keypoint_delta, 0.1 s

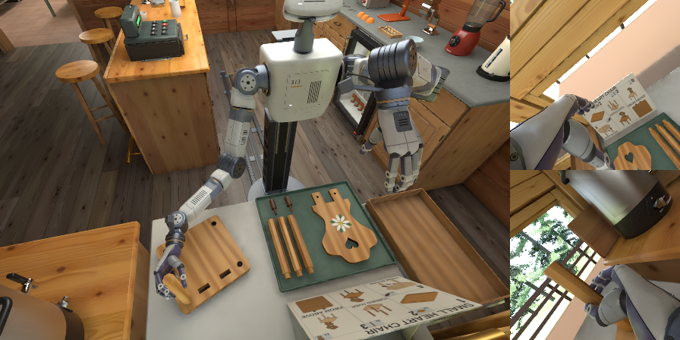R -233 775 203, 66 6 -75, -75 0 -66, 23, tips 17 31 124, 24 69 125, 7 69 124, -10 40 60, -21 40 54. L 277 414 362, 0 100 0, -23 0 97, 96, tips 15 12 123, 21 -106 124, 4 -106 125, -13 -107 122, -28 -104 102. Base. Camera 916, 0 76 65, 100 1 0

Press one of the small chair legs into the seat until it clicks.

R500515500489502491511502510t503540479i497477492m499479491r500501497l500500498 L499501498500500500500500500 B500500500
